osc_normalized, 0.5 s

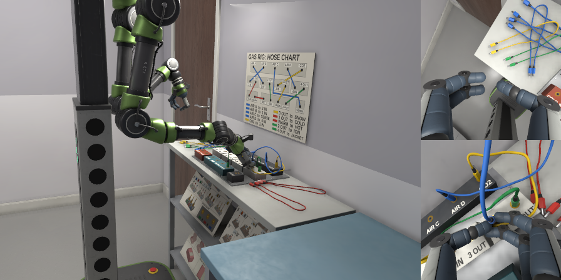R 504 -186 901, 63 -17 -76, -49 -84 -22, 0, tips 0 -7 126, 12 13 132, -12 -4 127. L 355 337 1060, 10 33 -94, 49 -84 -24, 17, tips 0 17 129, 12 -16 131, -12 -16 131. Base. Camera -230 -1314 1334, 41 88 -24, 91 -42 3

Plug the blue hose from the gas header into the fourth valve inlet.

[0.000, -0.004, -0.031, 0.017, 0.075, 0.001, 1.00, 0.000, 0.000, 0.000, 0.000, 0.000, 0.000, 0.000, 0.000, 0.000, 0.005, -0.001, -0.002, 0.000, 0.000, 0.000, 0.74, 0.000, 0.000, 0.000, 0.000, 0.000, 0.000, 0.000, 0.000, 0.000, 0.000, 0.000, 0.000]
